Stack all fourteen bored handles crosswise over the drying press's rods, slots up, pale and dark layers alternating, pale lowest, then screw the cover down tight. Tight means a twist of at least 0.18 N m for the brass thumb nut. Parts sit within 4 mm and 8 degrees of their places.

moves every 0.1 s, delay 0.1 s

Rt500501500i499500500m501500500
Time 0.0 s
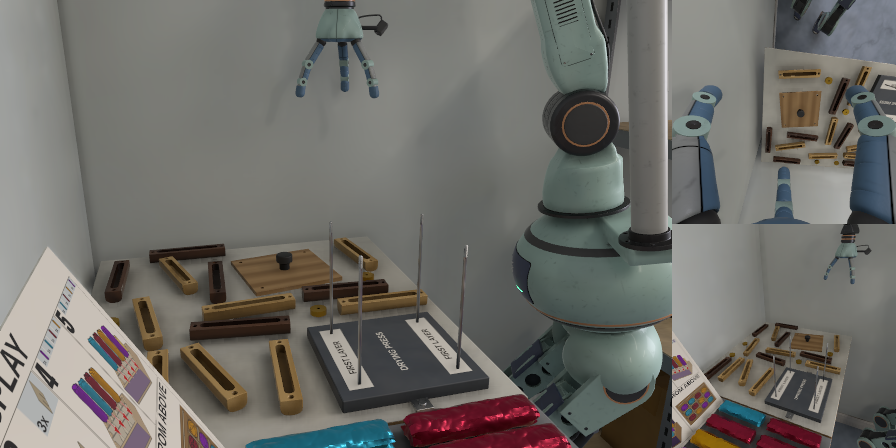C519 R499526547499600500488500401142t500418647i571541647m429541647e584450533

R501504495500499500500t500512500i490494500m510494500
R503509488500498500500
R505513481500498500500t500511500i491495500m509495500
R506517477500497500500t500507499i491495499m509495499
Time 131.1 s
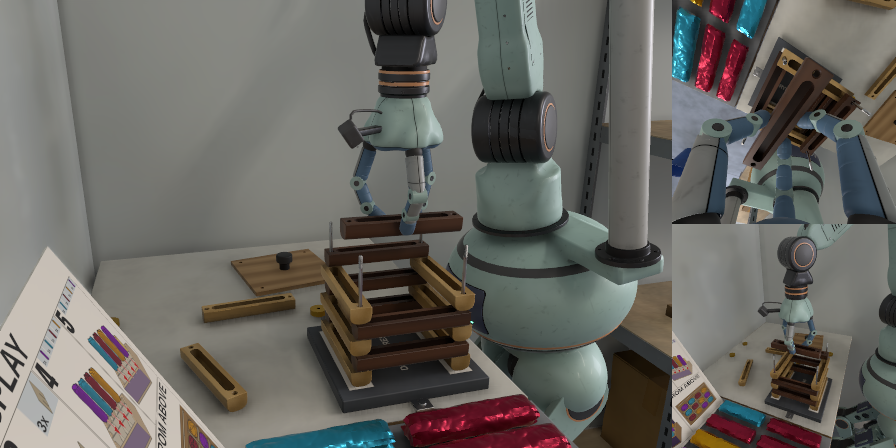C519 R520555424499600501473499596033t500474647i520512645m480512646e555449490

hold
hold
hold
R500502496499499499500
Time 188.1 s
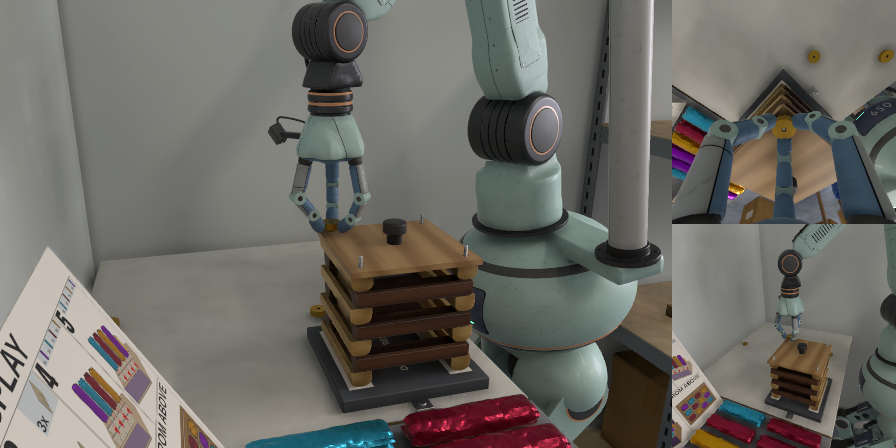C519 R497563445500600500587500549020t500482646i516510645m485510646e551450491

Rt500520490i477486485m523485484
R500499500500513500500t500515493i482489490m518487489
R500499500500535501500
R500499501500550501500
R500500501500555500500t500517492i480488488m520486487
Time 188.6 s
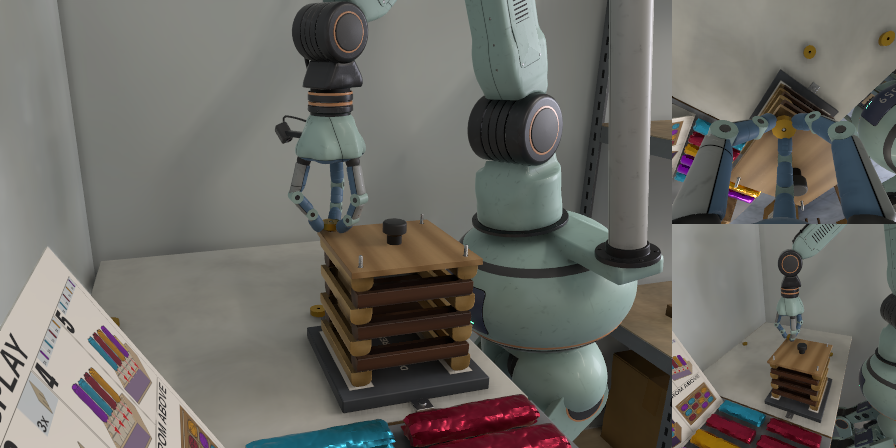C519 R497563445499600500596501527020t500482646i516510646m485510646e551449491

R500500500500556500500t500519490i478487486m522485485
R500499500500557500500t500522488i476485483m525483482
R500499501500555500500i475484482m526483481
R500500501500555500500t500523488
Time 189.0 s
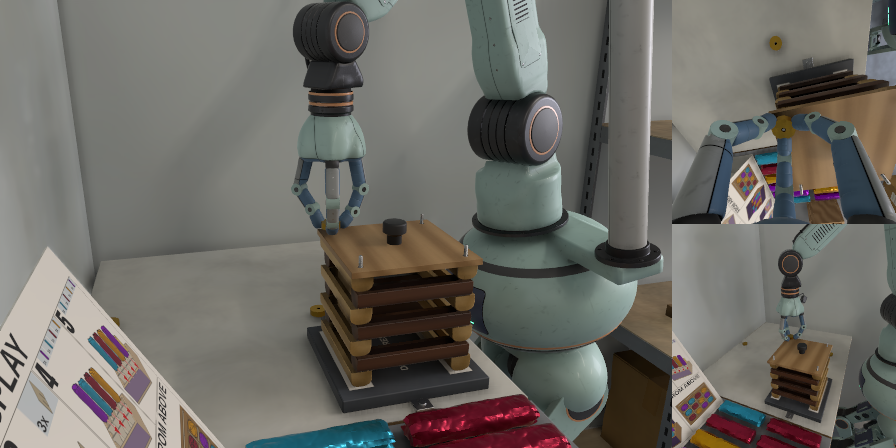C519 R497563445499600500584501446020t500482646i515510645m485509646e551449491

R500499500500555500500t500522488i476484483
R500499501500556500500
R500499501500556500500
R501499500500556500500
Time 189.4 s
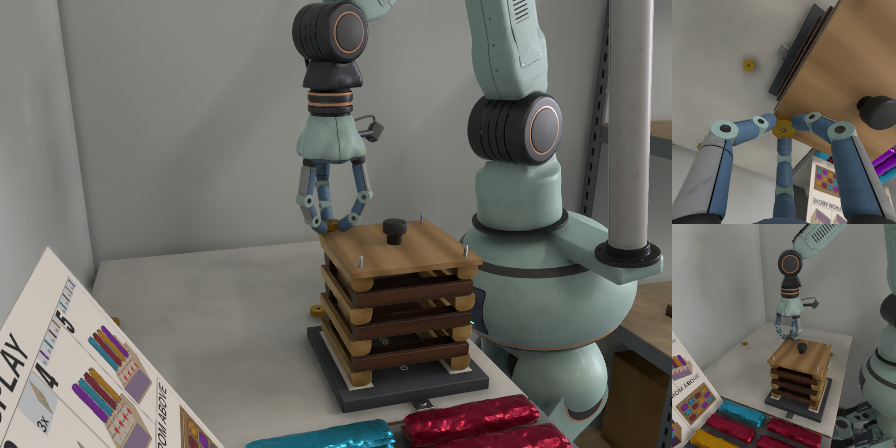C519 R497563445499600500518500402020t500482646i515510645m485510646e551450491

R501499500500556500500
R501499501500555500500
R501499500500556500500
R501499500500556500500
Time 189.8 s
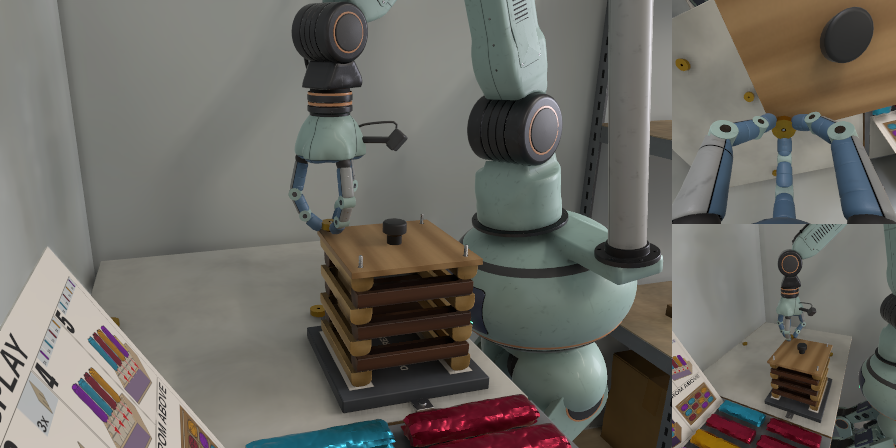C519 R497563446499600500439500421020t500482646i515510645m485510646e551450491

R501499500500555500500
R501499500500556501500
R501499500500556501500
R501499500499556500500i476483483m526482481
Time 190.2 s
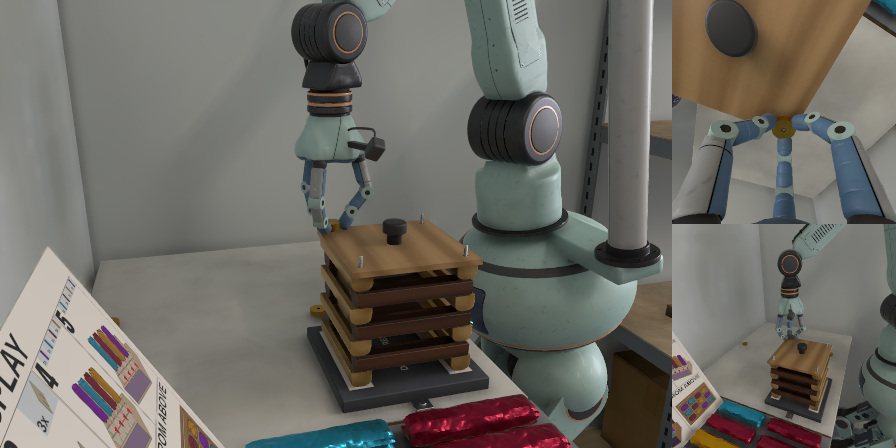C519 R497563446499600500400499492020t500482646i515510645m485510646e551450491

R501499500499555500500
R501499500500556500500
R501499499500555500500
R500499499500556500500
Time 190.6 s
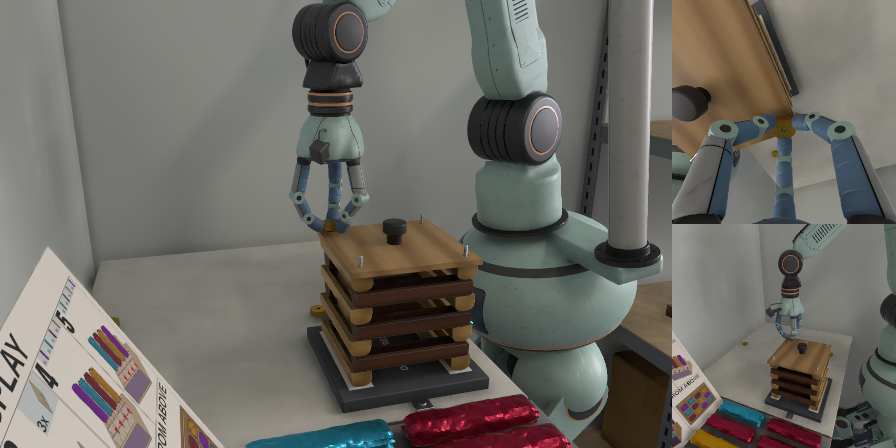C519 R497563446499600500420500560020t500482646i515510645m485510646e551449491

R500499499500556500500
R500499499500557500500
R500499500500556501500m525481481
R500499500500556501500
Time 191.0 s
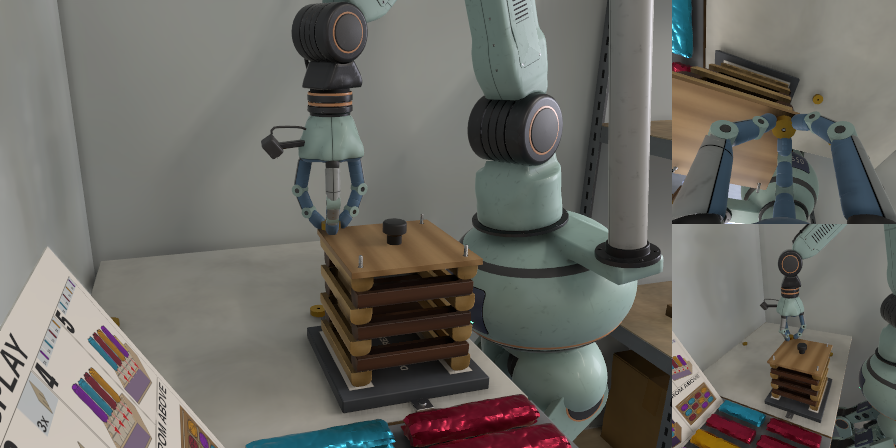C519 R497563446500600500502500600020t500482646i515510645m485510646e551450491

R500499499500543500500
R500499500500521500500
R500499500500506500500t500520489i479484485m522483484
Rt500518491i482486488m520484487
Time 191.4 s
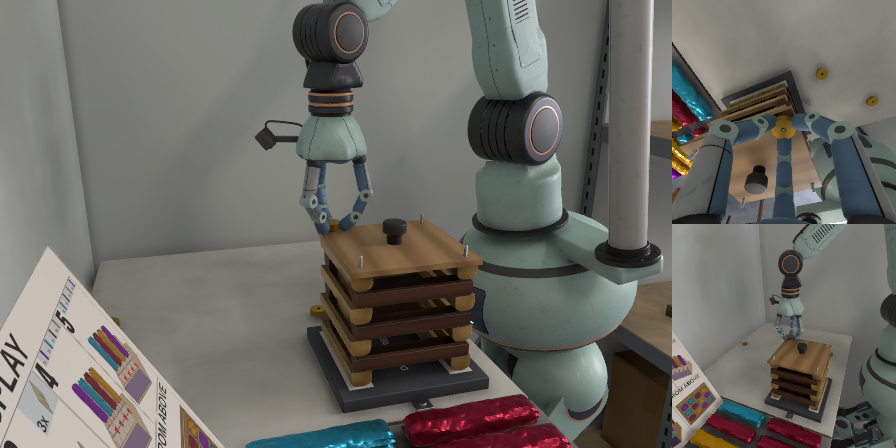C519 R497563446499600500558501581020t500482646i515509645m485509646e551449491

Rt500516492i484487490m517486489
hold
hold
R500498500
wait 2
R499499500t500513494i487490492m514490491
R499499499500496500500t500504498i496496498m505496498
R499498499500477500500t500499500i501500500m499500500
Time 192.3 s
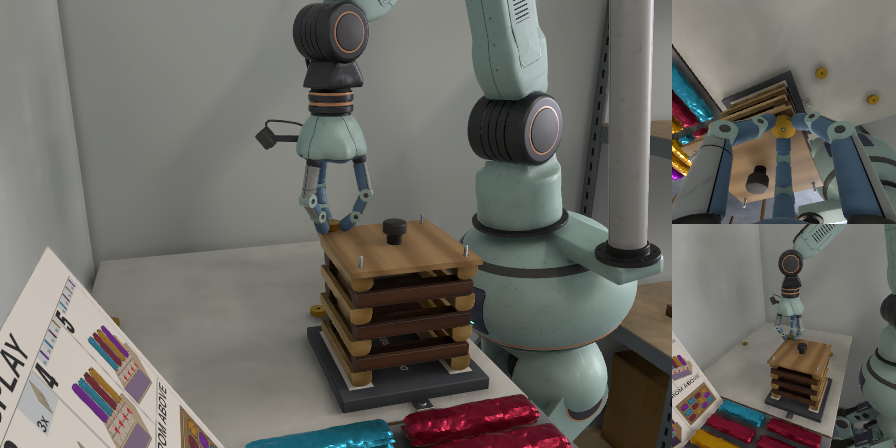C519 R497563446499600500558501581021t500481646i515509646m484509646e551449491

R499499499500456500500t500497500i503501500m498501500
R499499499500446500500t500497500i503501500m498501500
R500500500500445500500t500497500m499501499
R500500501500444500500t500499500
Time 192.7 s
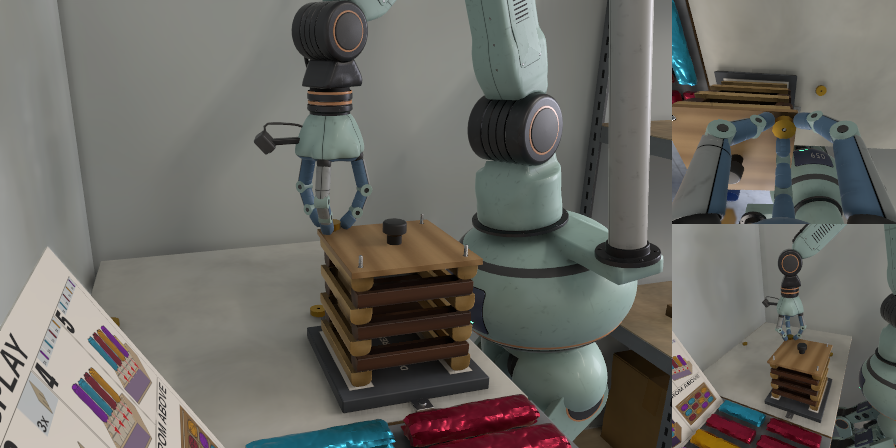C519 R497563445499600500508500600026t500479646i518511646m481510647e551449491

R500500501500444500500m500501499
R500500500500445500500
R500500500500445500500t500499500i501500500m499501500
R500500500500444500500
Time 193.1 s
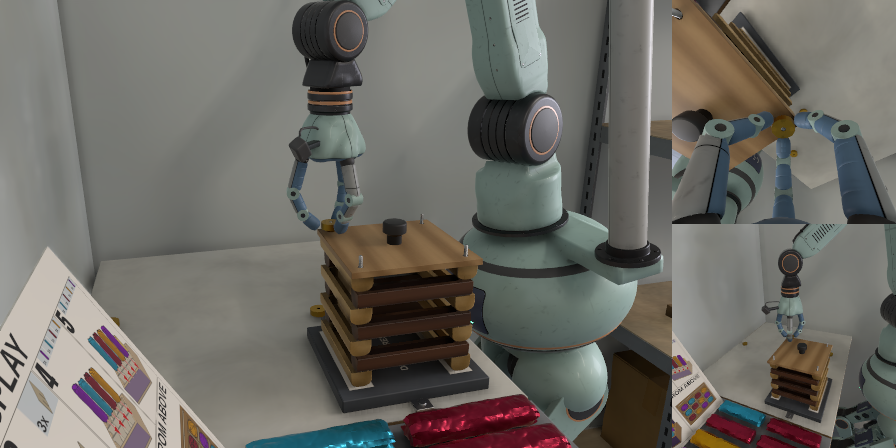C519 R497563446499600500439500580028t500477646i519512646m481510646e552449492

R500500500500445500500i502500500
R500500500500444499500
R500500500501445499500
R500500500500445500500m499501500
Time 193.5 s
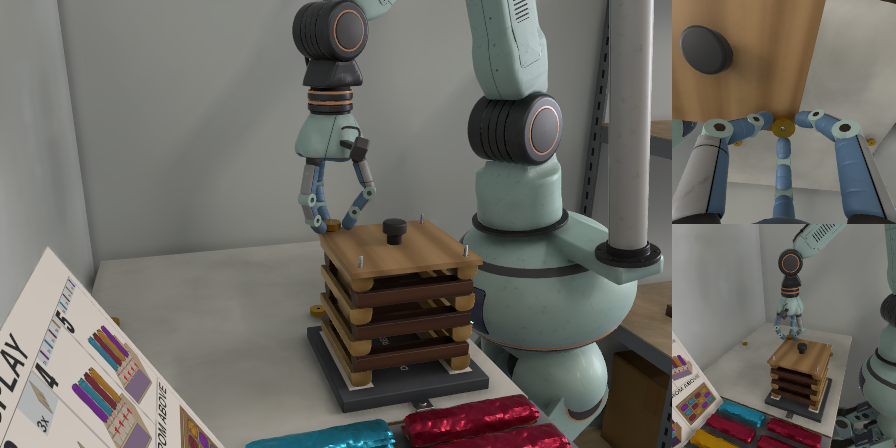C519 R497562446499600499400499497030t500476646i520511646m480511646e552449492

R500500500500444500500
R500500500500444500500
R500500500500444500500
R500500500500444500500
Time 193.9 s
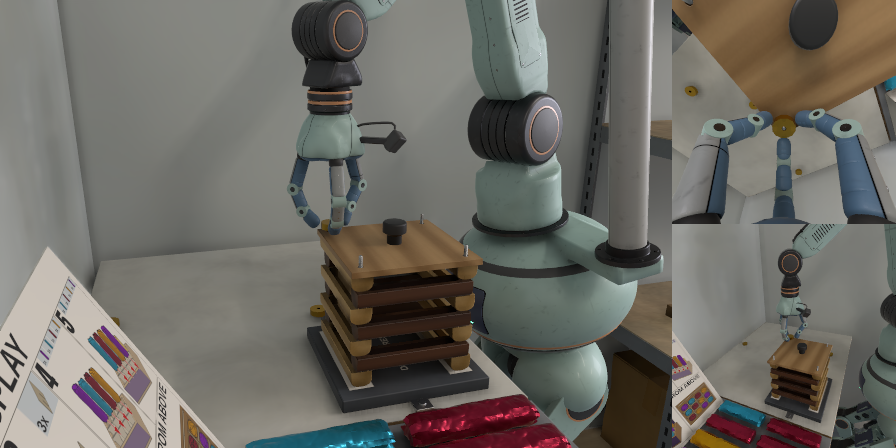C519 R497563446499600500427499432031t500476646i521512646m479512646e551449491

R500500500500444500500
R500500500500444500500
R500500500500445500500
R500500500500445500500
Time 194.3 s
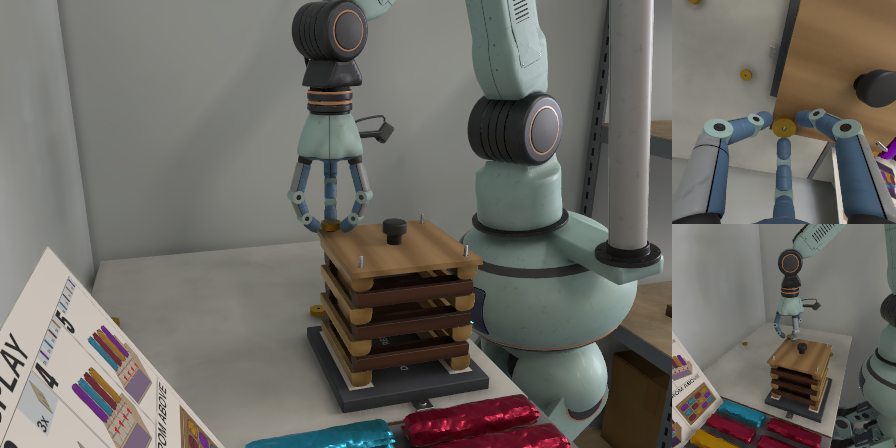C519 R497563446499600499512500401032t500476646i521512646m479512646e551449492

R500500500500445500500
R500500500500444500500
R500500500500444500500
R500500500500444500500
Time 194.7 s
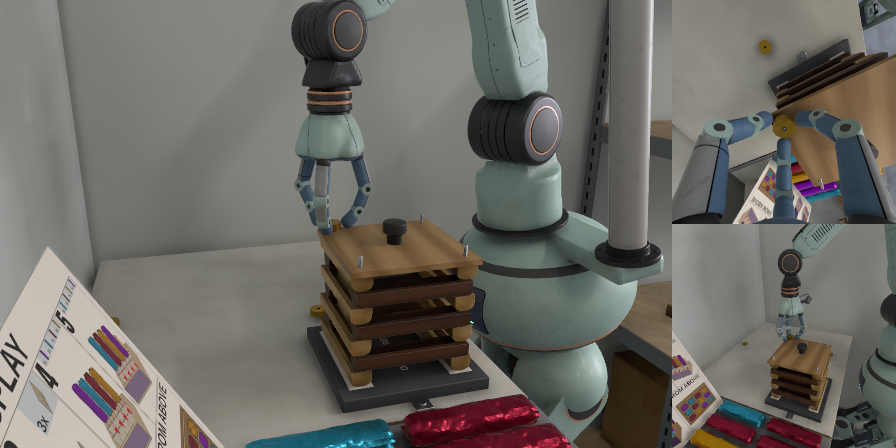C519 R497563446500600499582500443032t500476646i521512646m479512646e551449491

R500500500500444500500
R500500500500445500500
R500500500500448500500
R500500500500468500500
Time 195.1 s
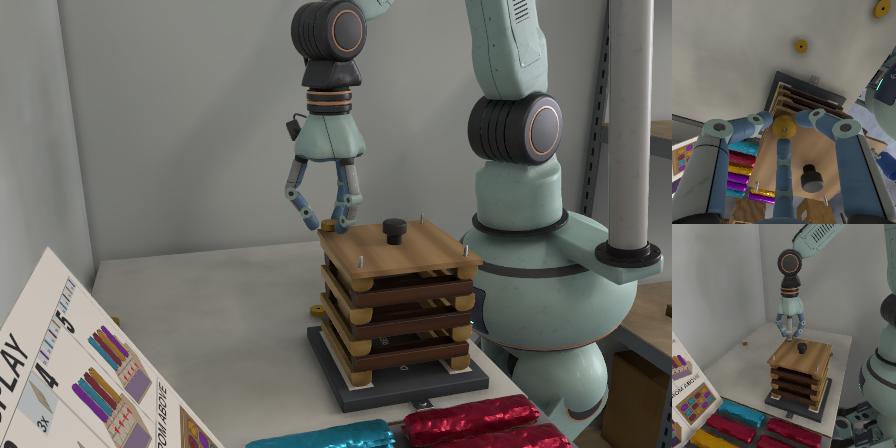C519 R497563446500600500597500523032t500476646i521512646m479512646e551450491

hold
hold
R500500500500500501500
hold
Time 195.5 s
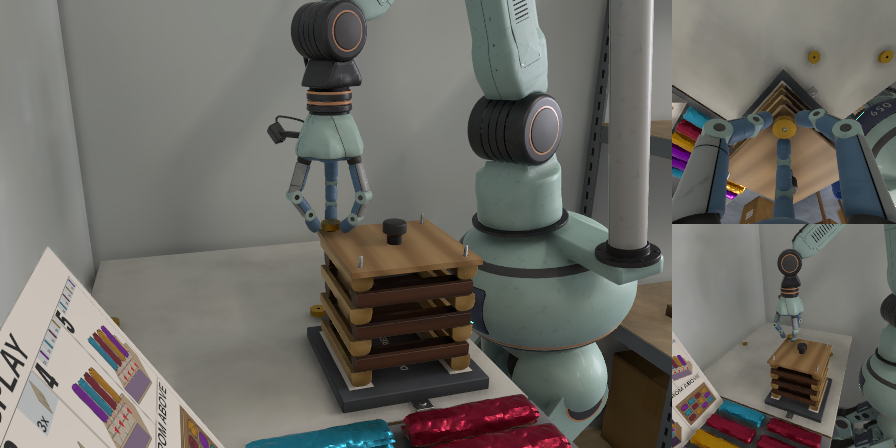C519 R497563446500600500587500549032t500476646i521512646m479512646e551450491

R500500500500500500500
hold
Rt500504500i496498500m503498500
R500501500
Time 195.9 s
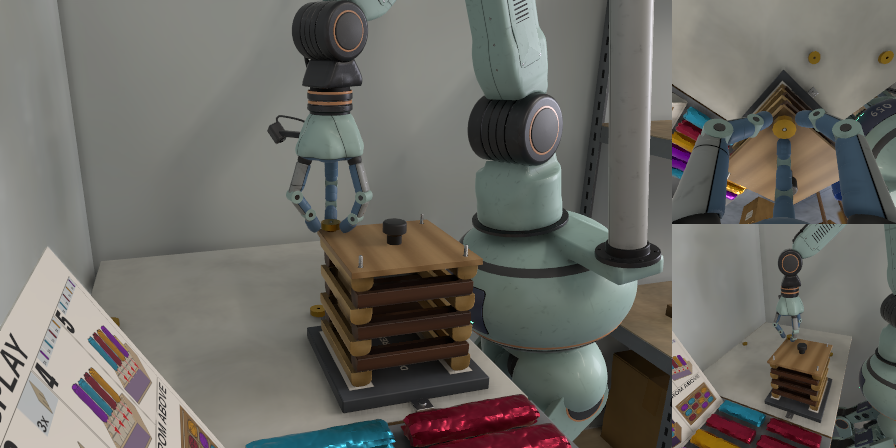C519 R497563446499600500587501549032t500476646i521512646m479512646e551449491

R500502500t500504500
Rt500504500i496498500m503498500
R500500500500505500500t500504500i500501500m503498500
R500500500500524500500t500501500i499500500m501500500
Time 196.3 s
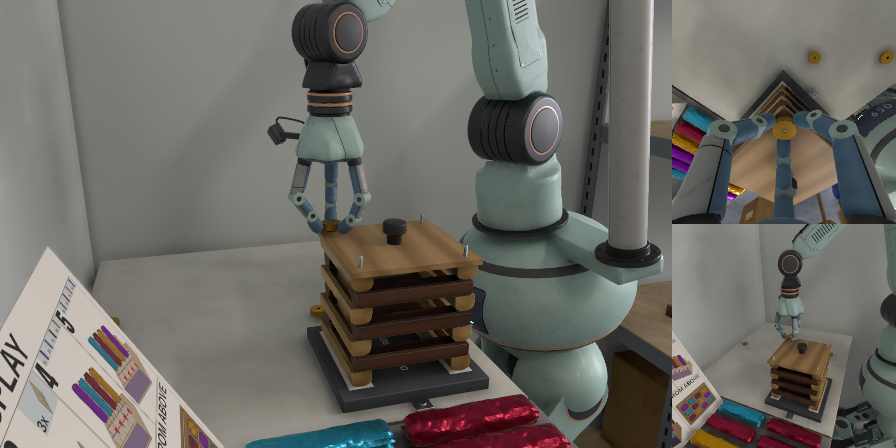C519 R497563446499600500587501549025t500481646i518510647m481510646e551450491

R500500500500544500500t500508496i488493494m511494495
R500500500500554500500t500515492i478488488m519488489
R500500500500556500500t500518490i476487485m522485486
R500500500500555500500t500519489i475486483m523484484
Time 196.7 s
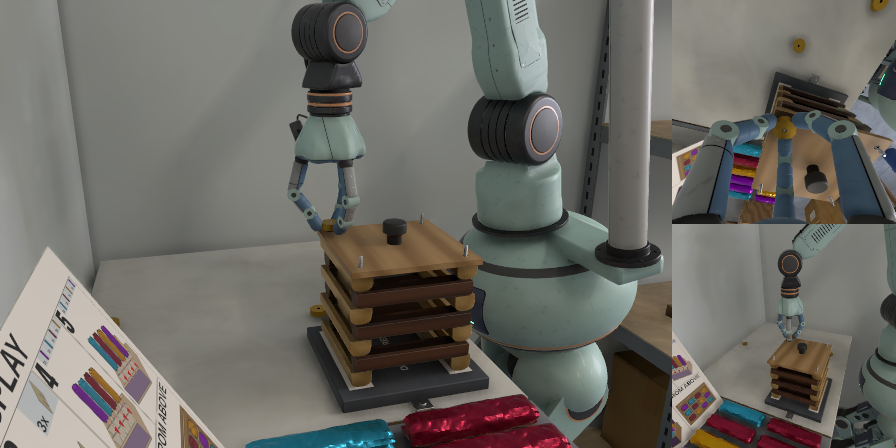C519 R497563446499600500600501507022t500482646i517509646m483511646e551450491

R500500500500556500500t500521488i473484481m524483482
R500499500500556500500
R500499500500555500500
R500499500500556500500
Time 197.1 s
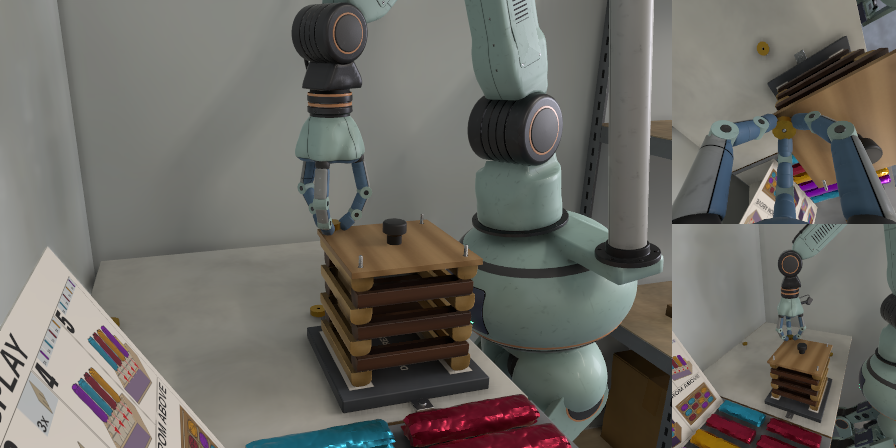C519 R497563446500600500565500424020t500483646i516509646m485510645e551450491

R500499500500556500500
R500499500500556500500
R500499500500555500500
R500499500500556500500m523482483
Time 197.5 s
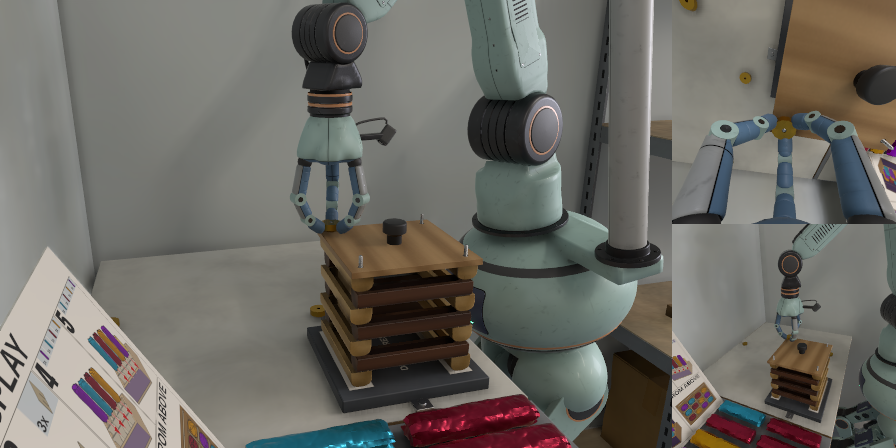C519 R497563446500600500487500401020t500482646i516509646m485510645e551450491

R500499500500555500500
R499499500500555500500
R499499500500556500500
R500499500500556501500
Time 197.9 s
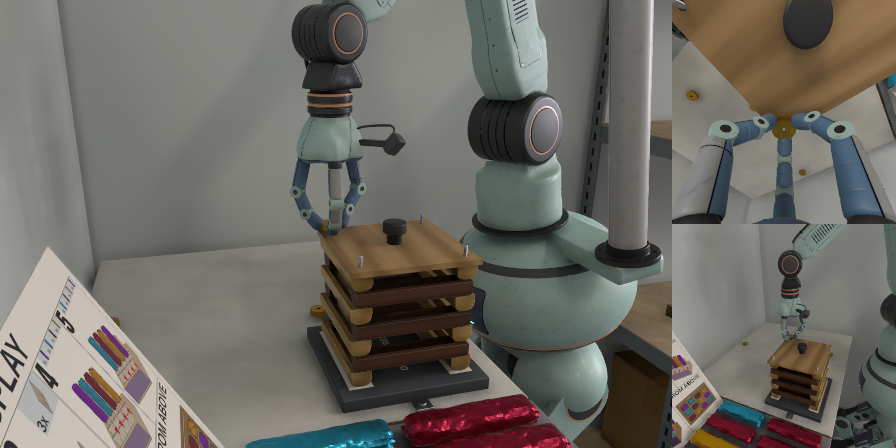C519 R497563446500600500418500443020t500482646i516509646m485510645e551450491

R500499500500555501500
R500499500500556500500
R500499500500555500500i475485483m523482483
R500499500500556500500
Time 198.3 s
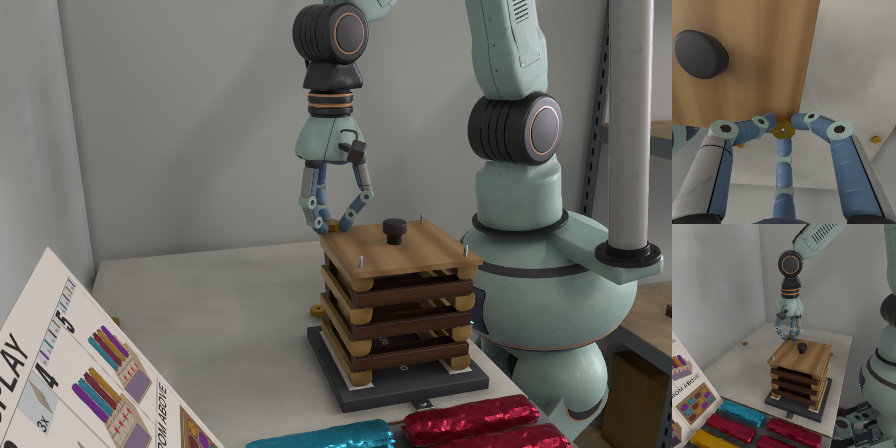C519 R497563446499600500403499523020t500482646i515509646m484510645e551450491

R500499500500556500500
R500499500500555500500
R500499500500556501500
R500499500500557501500
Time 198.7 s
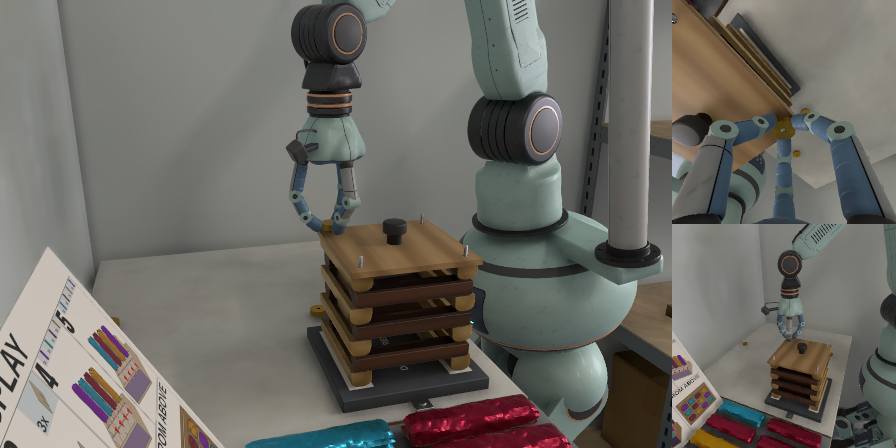C519 R497563446500600500451500587020t500482646i515509646m484509645e551450491

R500499500500555500500i476484483
R500499500500555500500
R500499499500552500500
R500499499500533500500
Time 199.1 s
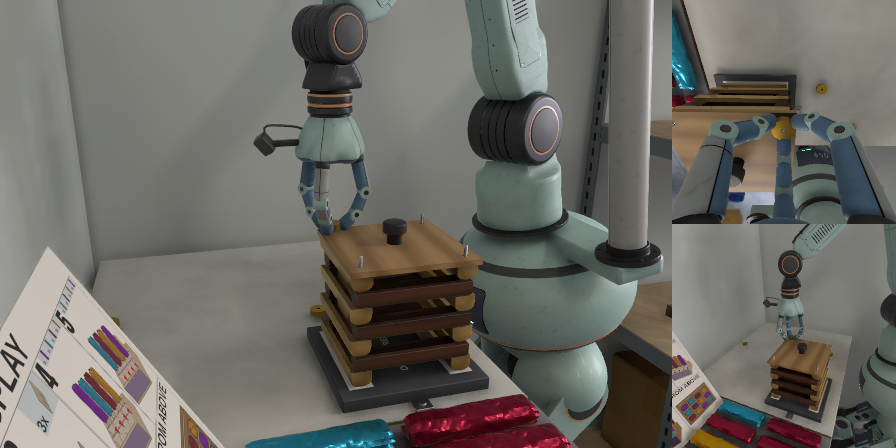C519 R497563446499600500532500595020t500482646i515509646m484509645e551450491

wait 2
Ri476483483m523482483
Rt500517492i481487488m518486488
R500499499500499500500t500506498i493495497m506495497
R500499499500494500500t500499500i501501500m499500500
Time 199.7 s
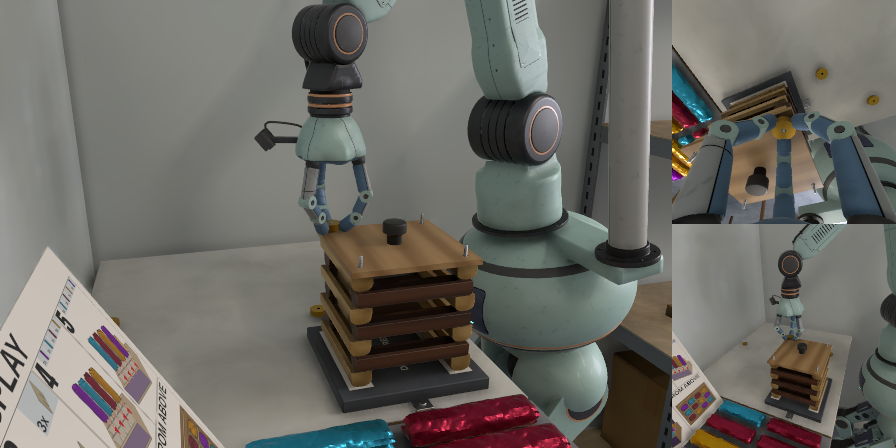C519 R497563446499600500558501581020t500482646i515509646m484509645e551450491

R500499500500476500500t500497500i502502500m497501500
R500499500500458500500i502501500m498501500
R500500500500449500500
R500500500500447500500t500499500
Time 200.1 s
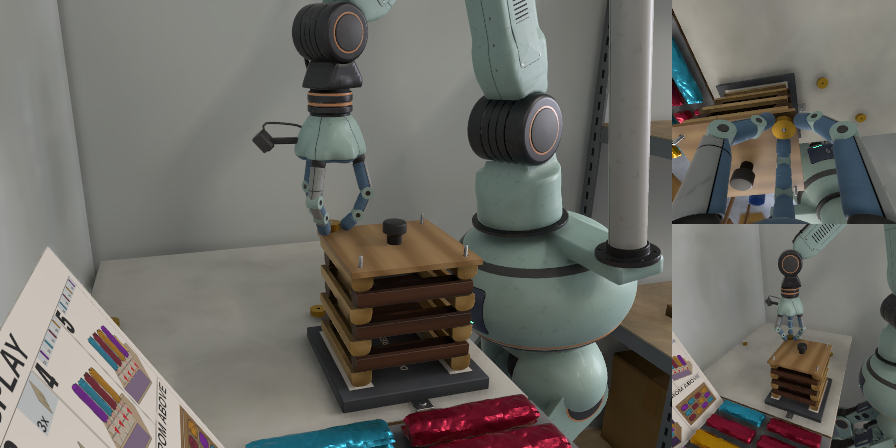C519 R497563446499600500529501596026t500479646i518512646m481510646e551450491

R500500500500447500500
R500500500500448500500
R500500500500449500500
R500500500500449500500t500499500i501500500
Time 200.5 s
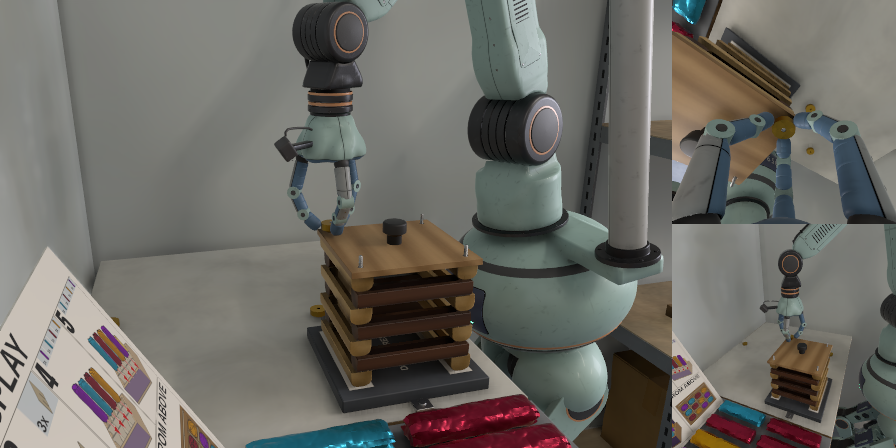C519 R497563446499600500451500587027t500478646i518511646m481511646e551449491

R500500500500448500500i502500500
R500500500500447500500
R500500500500447499500i501501500m499501500
R500500500501448500500t500499500i501501500
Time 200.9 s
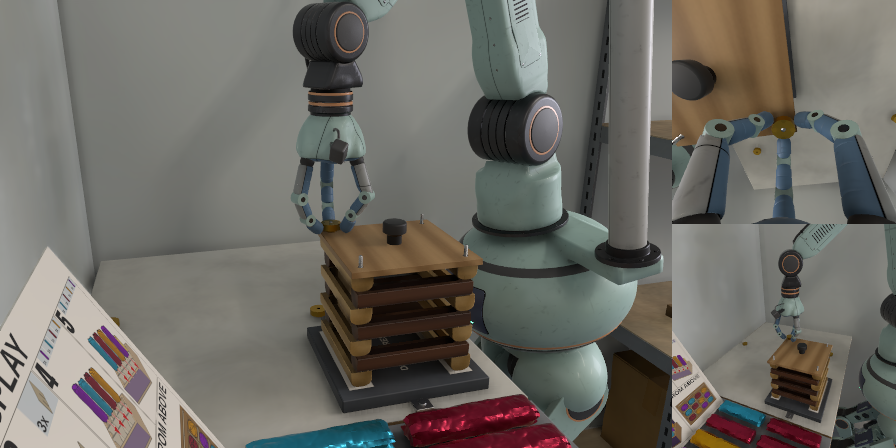C519 R497563445499600499404499528029t500477646i519511646m481511646e551449492

R500501500500448500500
R500500500500448500500
R500500500500449500500
R500500500500447500500
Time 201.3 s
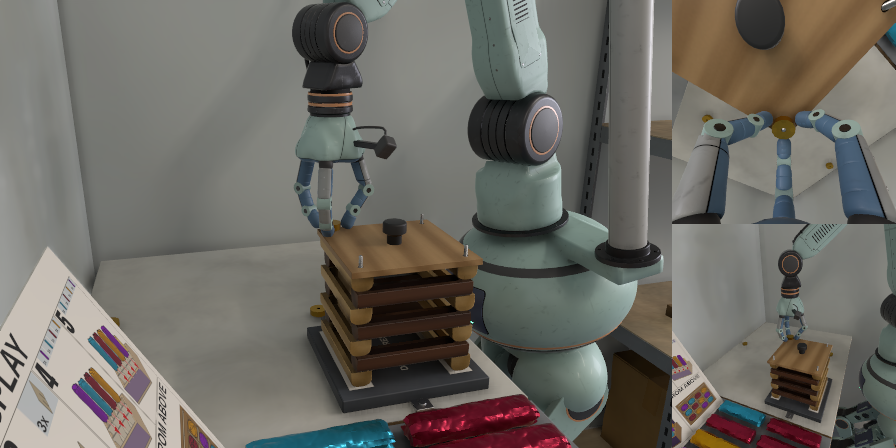C519 R497563446499600499412499453031t500477646i520512646m480512646e551450491

R500500500500448500500
R500500500501447500500
R500500500501448500500
R500500500500449500500
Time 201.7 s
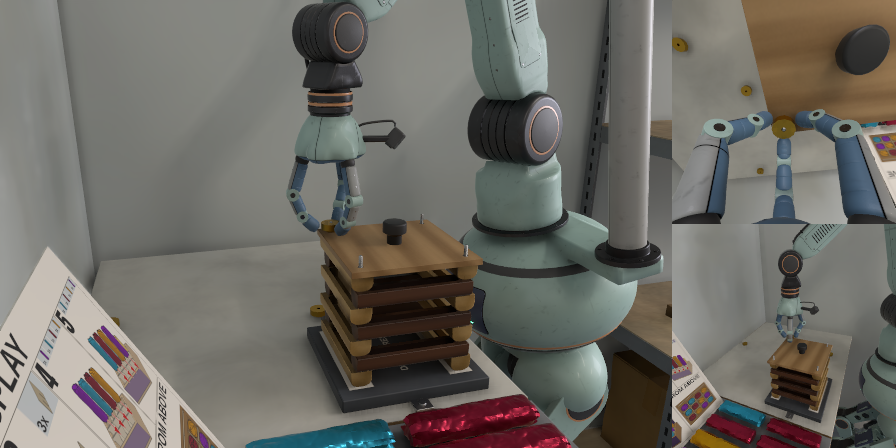C519 R497563446499600500472499404031t500476646i520512646m480512646e551450491

R500500500500448500500
R500500500500448500500
R500500500500448500500
R500500500500448500500
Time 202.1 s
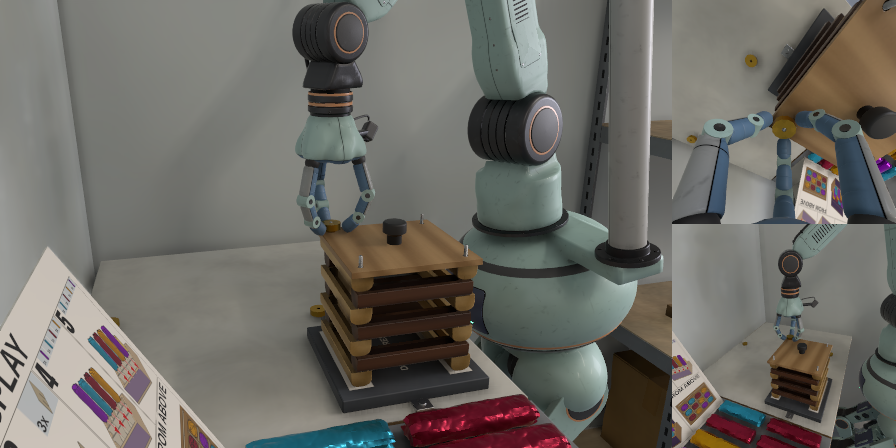C519 R497563446499600500548500412031t500476646i520512646m480512646e551450491

R500500500500447500500
R500500500500451500500
R500500500500470500500
R500500500500489500500
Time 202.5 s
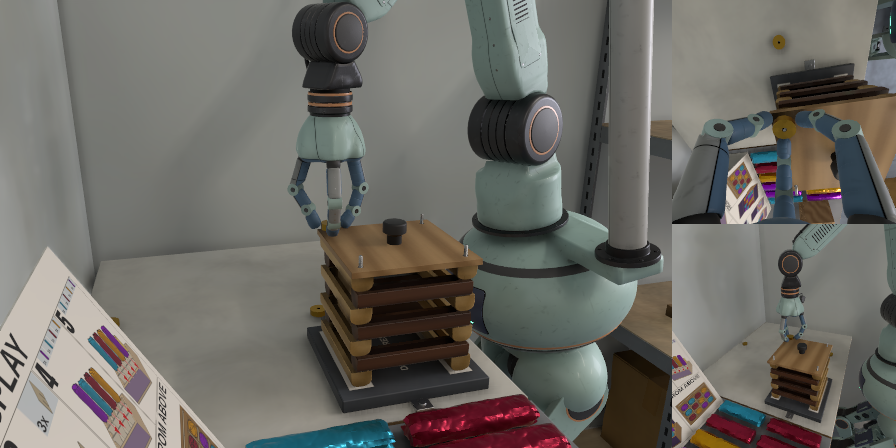C519 R497563445499600499595501470031t500476646i520512646m480512646e551450491

hold
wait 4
R500501500
hold
hold
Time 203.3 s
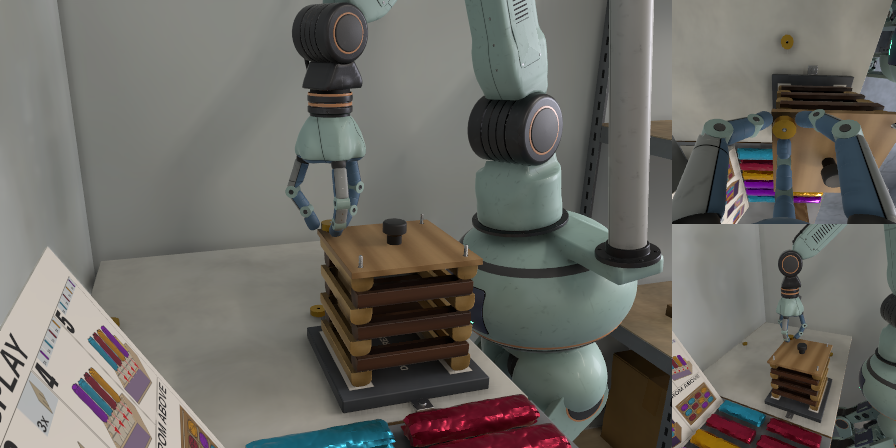C519 R497563446499600499598501479031t500476646i520512646m480512646e551450491

hold
R500500500500501500500t500504500i497498500m503498500
hold
R500500500500501500500t500504500i497498500
R500500500500505500500t500499500i496498500m503498500
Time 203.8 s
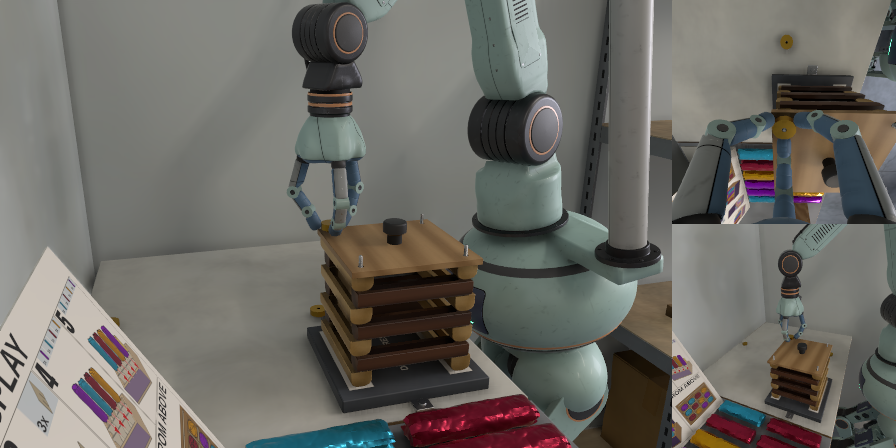C519 R497563446499600499598501478026t500479646i518511646m482510646e551450491

R500500500500523500500t500499500i499499500m503498500
R500500500500543500500i501500500m501499500
R500501500500551500500t500509497i489495495m510494495
R499501500500553500500t500518492i478489488m520488488
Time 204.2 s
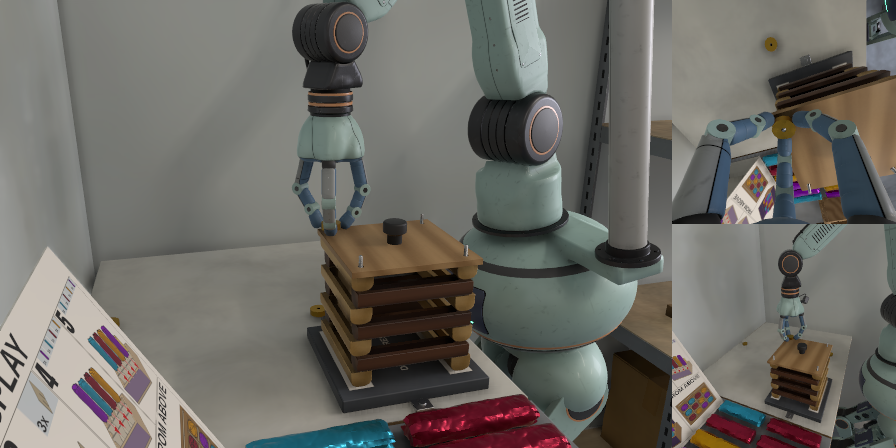C519 R497563446499600499579500439025t500478646i519510647m483511647e551450491

R499500500500553500500t500524488i472484481m527482481
R499500500500554500500t500522488m525482481
R500500500500553500500m524482482
R500500501500553500500i474485482
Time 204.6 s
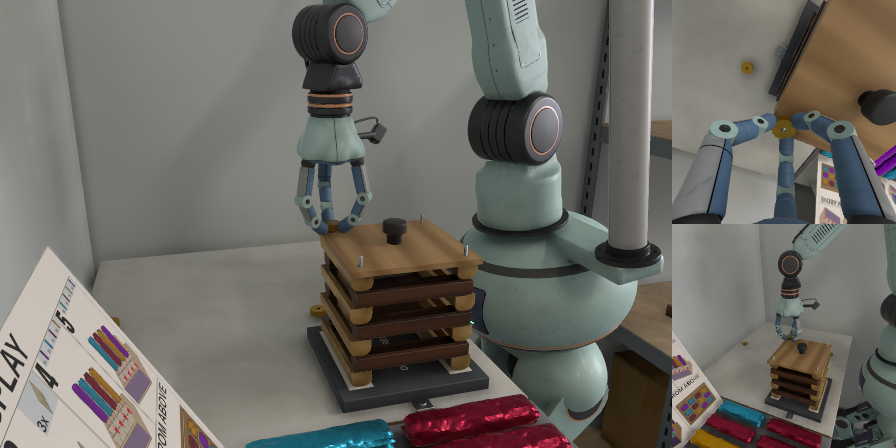C519 R497563445499600500511500401020t500481646i516509646m487511645e551450491

R500500501500553500500
R500500500500554500500t500519490i476487485m520483485
R500500500500554500500t500520489i475486483m521482484
R500499500500554500500t500515493i481490489m515485489
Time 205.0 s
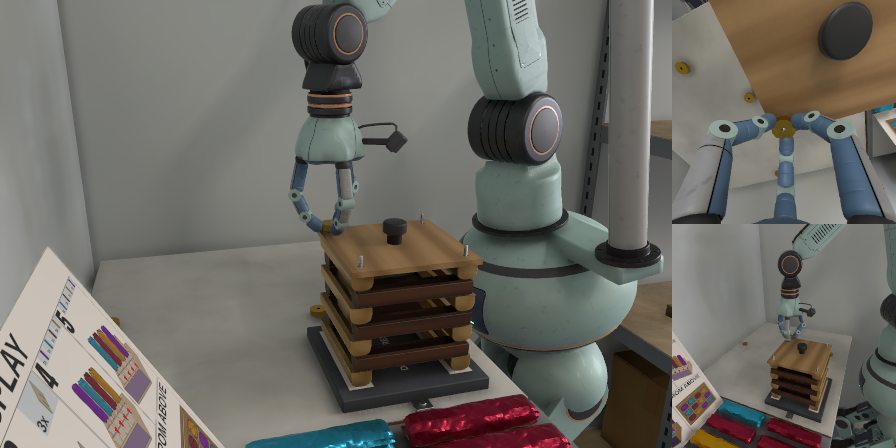C519 R497563446499600500437499423020t500482646i516509646m487511645e551450491

R500499500500554500500
R500500500500553500500
R500500500500553501500i482490489
R500500500500553501500
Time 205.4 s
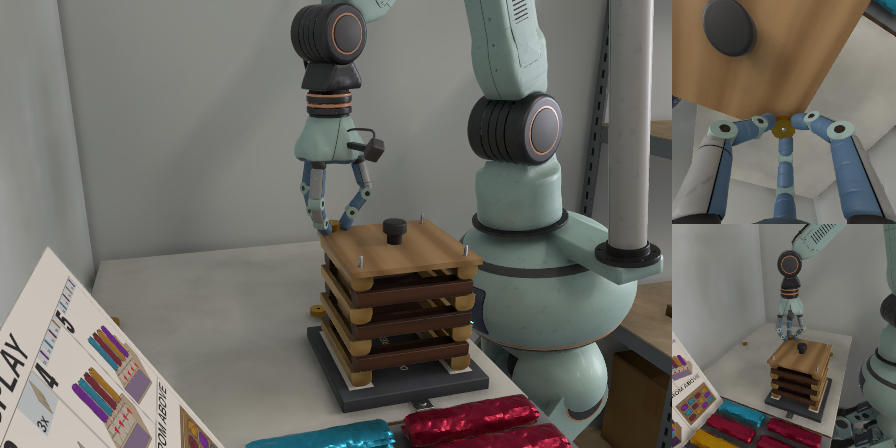C519 R497563446500600500400500492020t500481646i516509646m486511646e551450491

R501500500500554500500
R500500500500550500500
R500500500500531501500t500517492i480489488m517484488
R500500499500512501500t500516492i482490489m515485489
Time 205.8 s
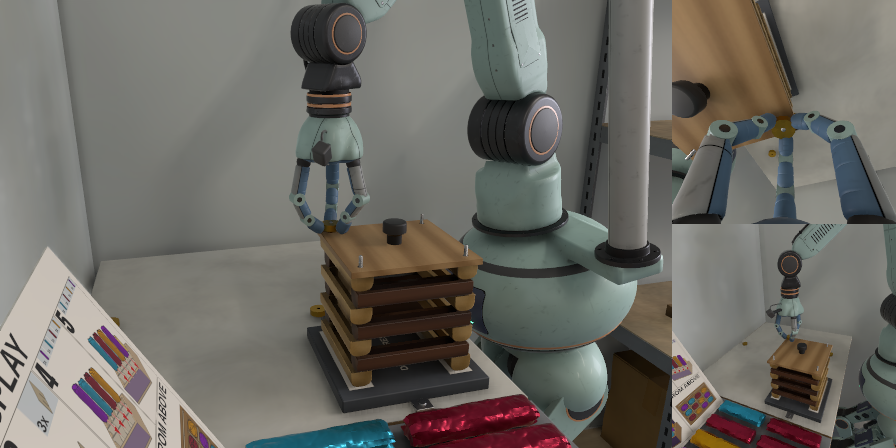C519 R497563446500600500421500561020t500481646i516508646m486511646e551450491

Rt500518491i479488487m518483487
Rt500520489i476487484m520482484
Rt500516492i481489489m517486489
Rt500506498i493496497m506495497
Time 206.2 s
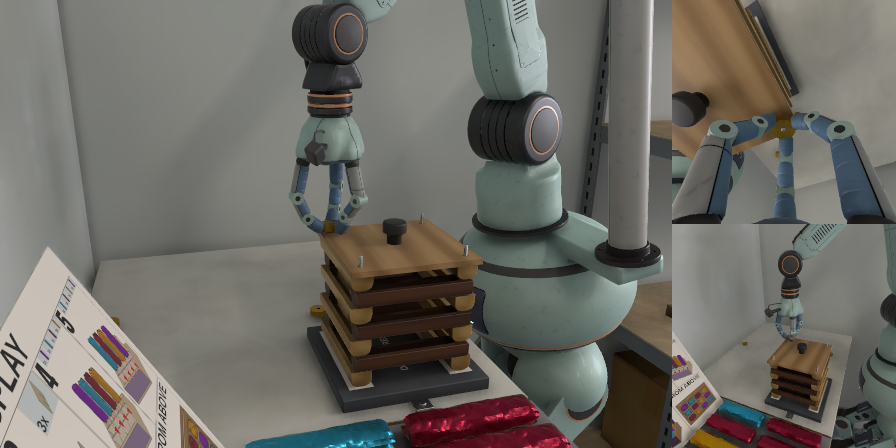C519 R497563446499600500424499565020t500481646i515509645m486511646e551450491

Rt500499500i501500500m499500500
Rt500496500i503501500m497501500
R500500500t500495500i504502500m496502500
Rt500490500i509505500m490504500
Rm490503500
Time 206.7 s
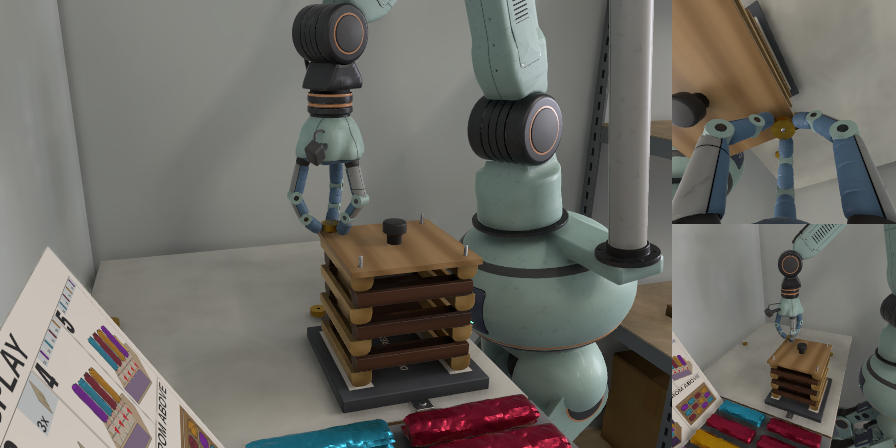C519 R497563446499600500424499565027t500478646i518510646m483513646e551450491

Rt500495500m493502500
Rm497500500
hold
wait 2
R500497500
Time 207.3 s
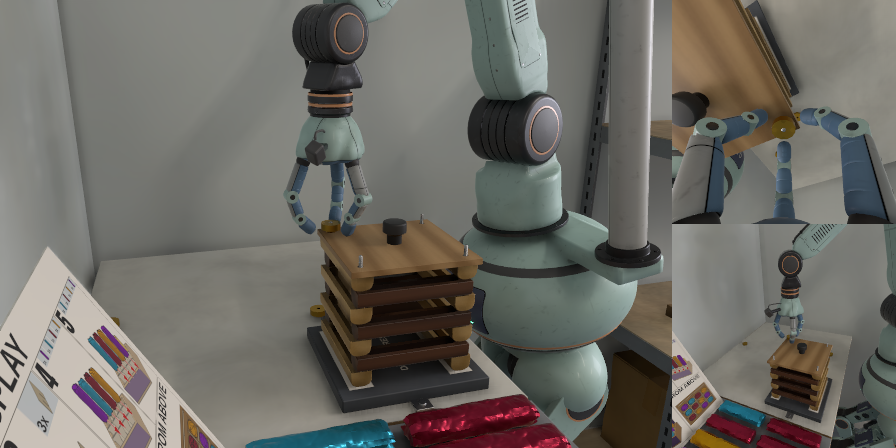C519 R497563446499600500424499565043t500470646i526515646m474515646e551450491

R500486500500499500500
R496475500500496500500
R480479503500490500500
R463491505500483499500
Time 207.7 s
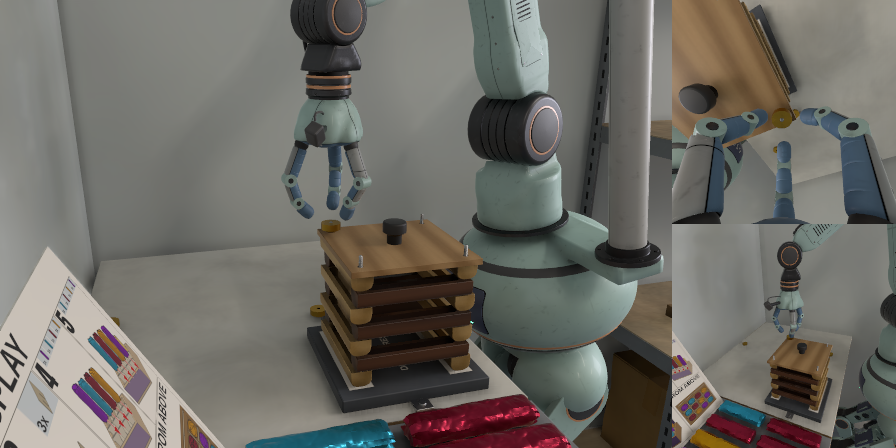C519 R495556446499600500421499561043t500470646i526515646m474515646e553449493

R453509506500481499500
R450521507500480500500
R451525507500480501500
R451526507500480501500
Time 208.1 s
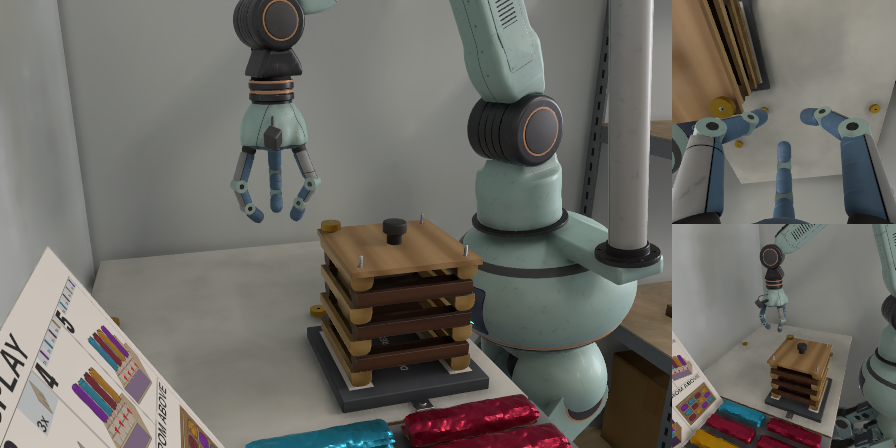C519 R475561448500600500407500536043t500470646i526515646m474515646e542453488

R451526507500480500500
R450526507500480500500
R450526507500480501500
R451526507500480501500
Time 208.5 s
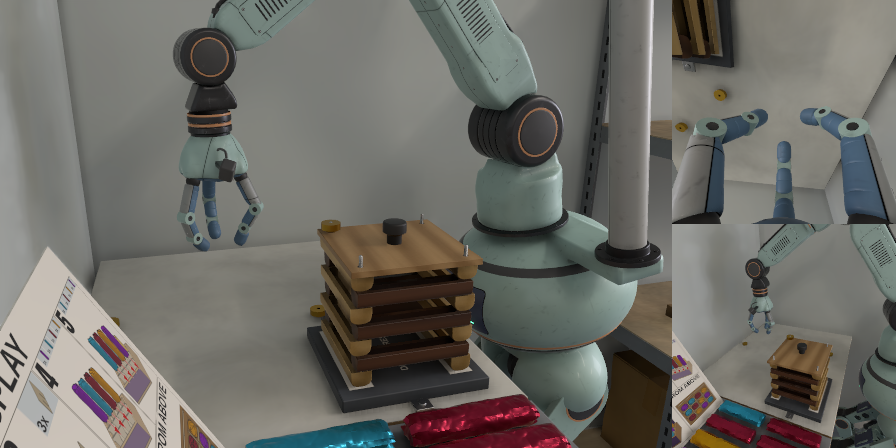C519 R454572451501600500400501506043t500470646i526515646m474515646e524464482

R451527507500480501500
R450526507500480501500
R450526507500480501500
R450526507499480501500
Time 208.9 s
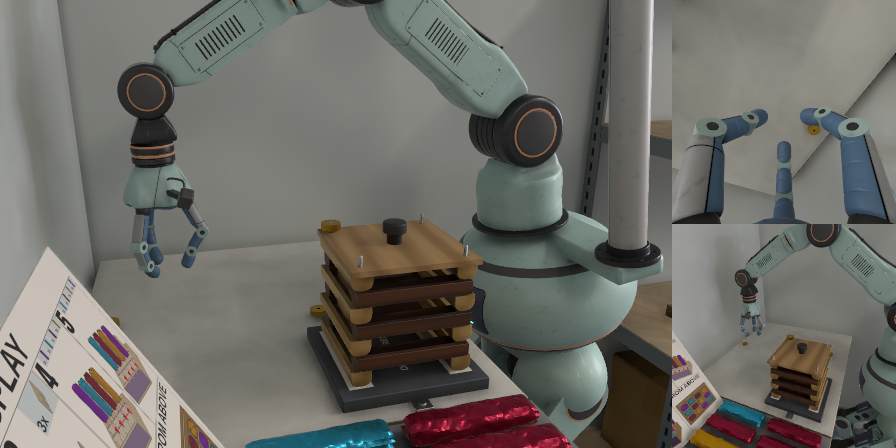C519 R435581453501600500402501480043t500470646i526515646m474515646e507479480

R451526506499480501500
R454525506500482501500
R467523504500487501500
R482518502500493501500
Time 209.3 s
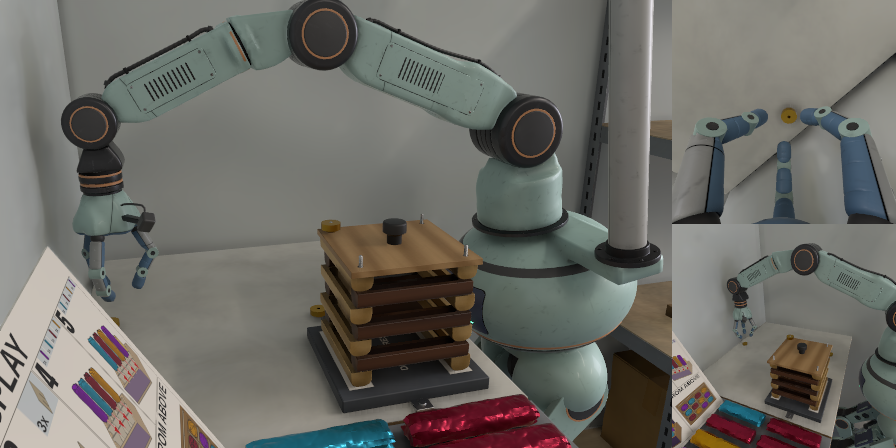C519 R414592456501600500412501453043t500470646i526515646m474515646e492501479

R493510501500497501500
hold
hold
R500500499
